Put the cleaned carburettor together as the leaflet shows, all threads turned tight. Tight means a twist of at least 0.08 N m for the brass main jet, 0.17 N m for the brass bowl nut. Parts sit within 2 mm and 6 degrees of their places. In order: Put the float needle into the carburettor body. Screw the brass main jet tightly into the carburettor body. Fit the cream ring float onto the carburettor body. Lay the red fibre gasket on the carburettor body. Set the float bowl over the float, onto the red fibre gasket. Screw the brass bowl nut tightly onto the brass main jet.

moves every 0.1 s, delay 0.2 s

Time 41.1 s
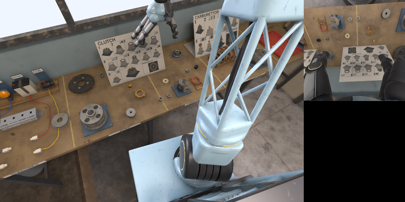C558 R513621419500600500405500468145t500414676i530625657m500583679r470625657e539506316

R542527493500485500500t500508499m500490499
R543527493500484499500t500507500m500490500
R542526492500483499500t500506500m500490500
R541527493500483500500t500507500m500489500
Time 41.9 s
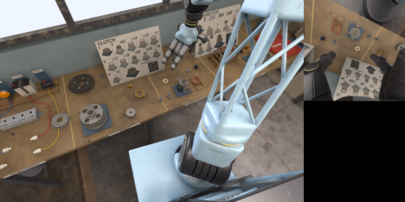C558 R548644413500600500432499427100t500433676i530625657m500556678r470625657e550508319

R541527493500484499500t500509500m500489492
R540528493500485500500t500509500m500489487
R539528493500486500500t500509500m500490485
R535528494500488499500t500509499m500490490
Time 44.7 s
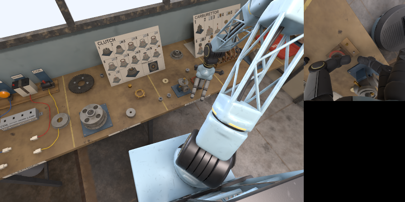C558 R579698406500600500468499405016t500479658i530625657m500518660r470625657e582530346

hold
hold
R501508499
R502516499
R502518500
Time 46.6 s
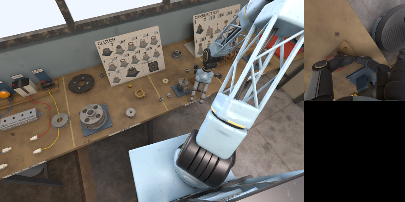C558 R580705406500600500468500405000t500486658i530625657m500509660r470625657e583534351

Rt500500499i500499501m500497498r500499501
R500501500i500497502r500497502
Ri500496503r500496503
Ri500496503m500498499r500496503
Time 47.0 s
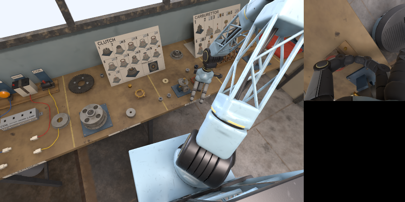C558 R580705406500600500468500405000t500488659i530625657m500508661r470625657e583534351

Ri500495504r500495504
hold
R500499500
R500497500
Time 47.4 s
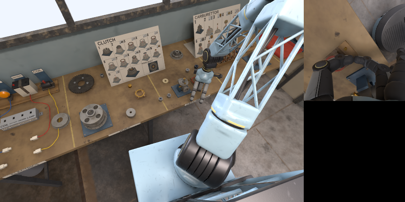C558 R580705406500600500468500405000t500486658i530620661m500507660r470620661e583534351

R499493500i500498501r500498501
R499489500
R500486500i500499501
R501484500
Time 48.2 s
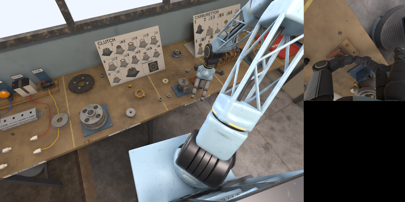C558 R580698406500600500468500405000t500486658i530616664m500507660r470615664e582530346

R499488499500501500500
R498476499500504500500
R495465499500512500500
R490461498500521500500
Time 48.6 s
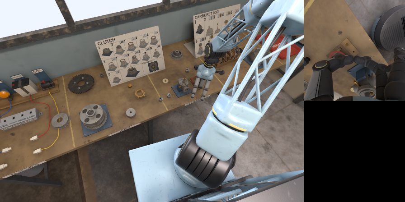C558 R580694406500600500466500406000t500486658i530615665m500507660r470615664e581527341

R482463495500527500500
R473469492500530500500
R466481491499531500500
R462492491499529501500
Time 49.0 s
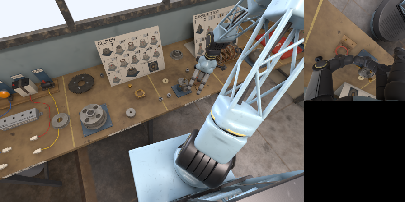C558 R574678404500600500437501422000t500486658i530615665m500507660r470615664e569517332

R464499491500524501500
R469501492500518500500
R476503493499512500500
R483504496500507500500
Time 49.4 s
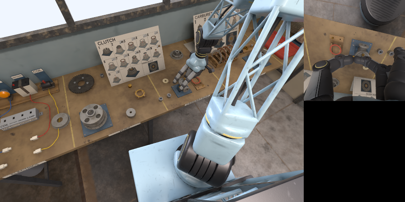C558 R560675401500600500413500450000t500486658i530615665m500507660r470615664e560514330

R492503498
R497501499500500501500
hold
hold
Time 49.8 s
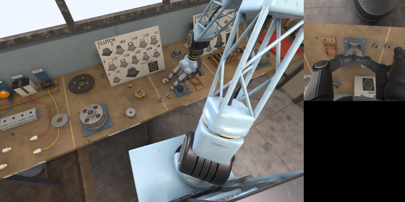C558 R553676399501600500408501461000t500486658i530615665m500507660r470615664e555513331

R500504501
R499509502
R500511502
R500510500
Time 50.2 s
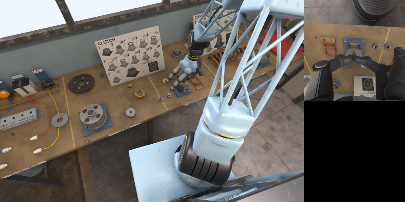C558 R553677400500600500408500461000t500486658i530615665m500507660r470615664e556514332

R500508500
R500507500
hold
hold
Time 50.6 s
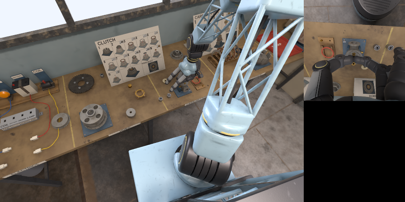C558 R552681400500600500408500461000t500486658i530615665m500507660r470615664e556516336

hold
hold
R500491500500503500500
R502483498500509500500t500499500i500502498m500501500r500503499
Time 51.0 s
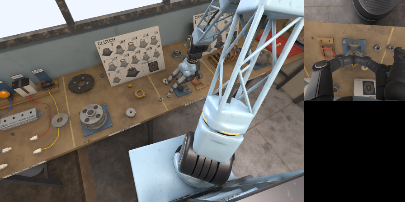C558 R552682400500600500408500461000t500486658i530615665m500507660r470615664e556516336

R507485495500525500500t500495500i500506495m500507500r500506496
R512492492499541500500t500493500i500509493m500511500r500508494
R513497492499550500500r500505495
R513498492500552500500i500504497
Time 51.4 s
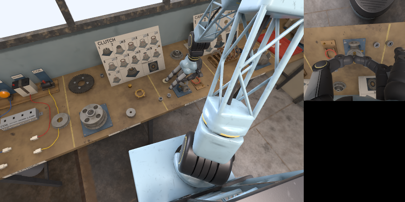C558 R554677399500600500401500486003t500484658i530619662m500511660r470620661e553513331

R512499492500551500500r500504496
R512499492500551501500r500503497
R512500493500551500500r500503497
R511500493499551500500
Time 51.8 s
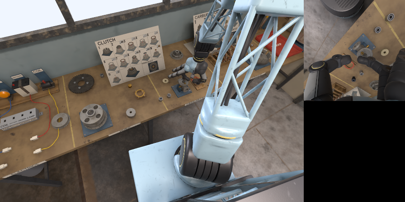C558 R560676395500600500420500560015t500480658i530624657m500518660r470620661e548512329

R510500493499551500500r500503497
R511500493500551500500r500503497
R511501493500551500500r500506495e486500502
R510503493500551500500r500507494e485502504
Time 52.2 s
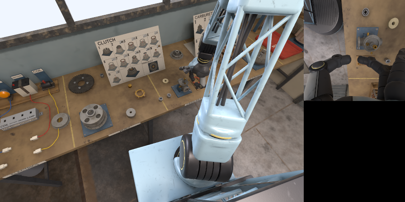C558 R564676392500600500475500597016t500479658i530624658m500518660r470619662e545511329

R510505493500551500500r500508493e487503506
R511507493500551500500r500503497
R511510493500551500500
R510515493500547500500
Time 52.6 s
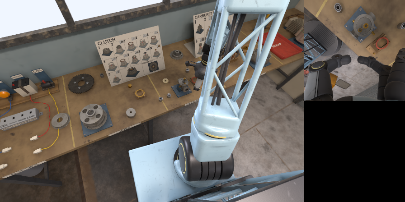C558 R569677389500600500559500581016t500479658i530624658m500518660r470625657e538512332

R512528492500531500500
R513540492500514500500
R510543494
R505538496
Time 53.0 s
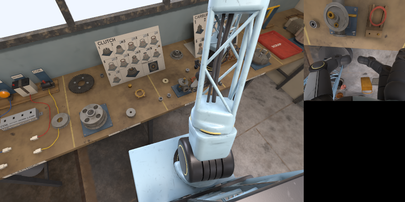C558 R574687385500600500593500536016t500479658i530624658m500518660r470625657e539518343

R502530498
R501522499500500500500
R500511500
hold
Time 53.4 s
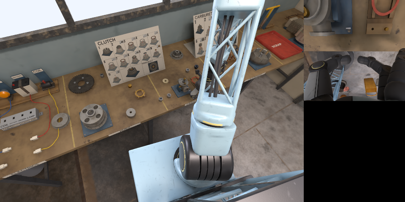C558 R576702384500600500594500535016t500479658i530624658m500518660r470625657e547526353

hold
hold
R508497504499515499500t500502500m500499500
R515495509497530499500t500502499m500497499r500499501
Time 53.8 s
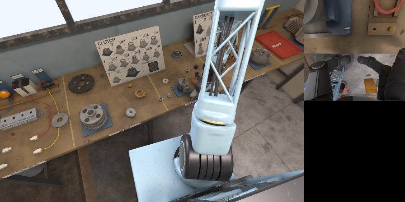C558 R576704384500600500594500535016t500479658i530624658m500518660r470625657e547527354

R514494514495540500500t500501500m500499500r500501500
R511495516495546500500t500501499m500497499r500499501
R505496516496549501500t500500501m500500501r500500499
R499498516496549502500
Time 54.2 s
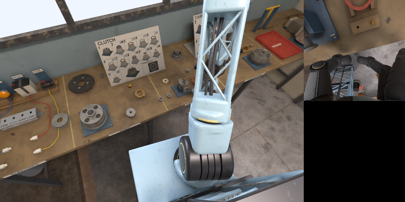C558 R580702387499600496600501497013t500481657i530624658m500517660r470625657e539530358

R495499516496549502500r500503497
R491501516497548503500
R487501515499547502500
R485502514500543501500
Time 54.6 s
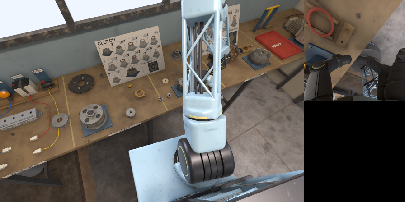C558 R581701394492599492571500430013t500480658i530624658m500517660r470621661e528537366

R480503511500527501500r500505496
R478505507500510501500
R481504505r500502498
R485503503
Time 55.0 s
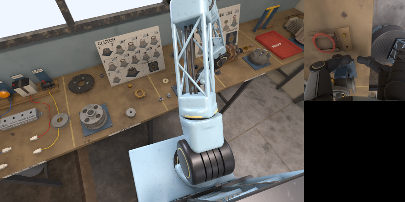C558 R574702400487599497520500402013t500480658i530624658m500517660r470623659e522541368

R492502501
hold
hold
hold
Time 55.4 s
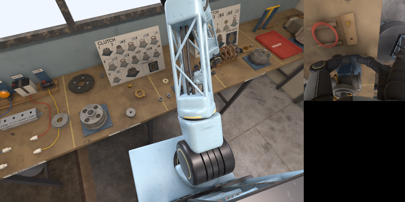C558 R568703402487599497519500402013t500480658i530624658m500517660r470625657e519541368

hold
R498501499
R496502498
R495502498
R495502498
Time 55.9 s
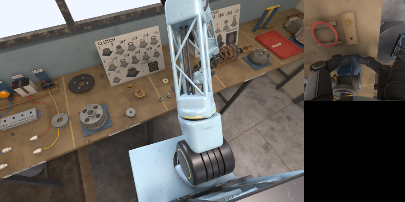C558 R567704401486599497519500402013t500480658i530624658m500517660r470625657e519541368

R496502498
R496502498
R497502499
R498502499
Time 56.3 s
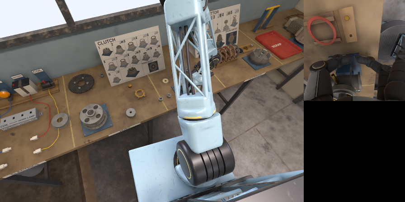C558 R565705401487599497519500402013t500480658i530624658m500517660r470625657e518541368

R500503500
R500503500
R500499500m500501500
hold
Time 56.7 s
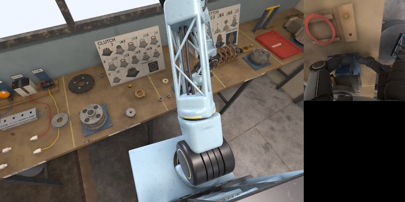C558 R565706400486599497519500402012t500480658i530624658m500516659r470625657e518542368

hold
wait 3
R500501501
hold
hold
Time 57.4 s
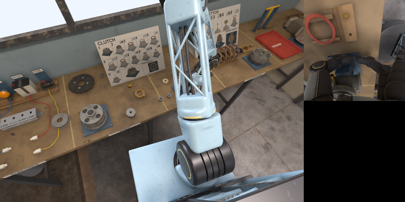C558 R565705400486599497519500402013t500480658i530624658m500517660r470625657e518542368

hold
R500501500t500504500m500497501
Rt500506499m500496500
Rm500496501
Rt500504500m500496501
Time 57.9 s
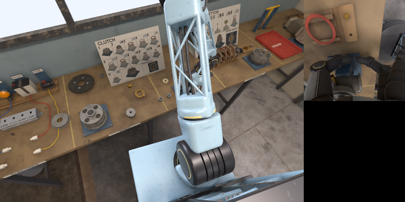C558 R565706401486599497519500402008t500483658i530624658m500515659r470625657e518542368

Rt500503500m500496501
Rt500503500m500496501
Rt500504500m500496501
Rt500500499m500499500
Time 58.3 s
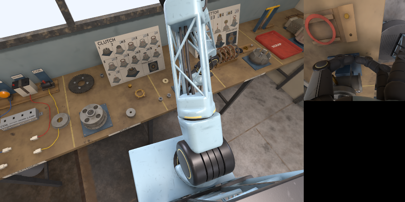C558 R565706401487599497519500402000t500487658i530624658m500510660r470625657e518542368

Rt500502498i500499501m500497498r500497503
Ri500494505m500496498r500493506
Ri500492507m500496498r500493506
Ri500491507r500492506
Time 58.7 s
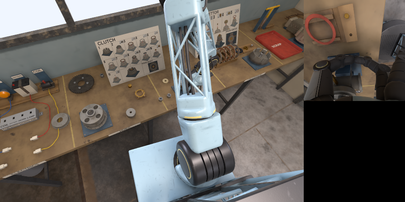C558 R565706401486599497519500402000t500488658i530624658m500509659r470624658e518542368

Ri500492506r500492506
R500499500r500492506
R500497500i500494504r500492505
R501496501i500495503r500494504
